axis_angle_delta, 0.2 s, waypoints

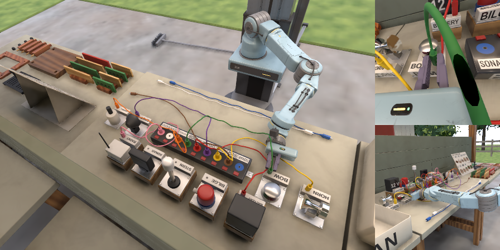R 808 326 56, 99 10 -12, 10 -99 0, 13. Camera 1246 317 768, -51 -38 -77, -51 86 -9

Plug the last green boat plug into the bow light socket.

position: -0.3 -0.1 -1.3; rotation: -0.39 0.92 0.05 1.7; gripper: 0.0
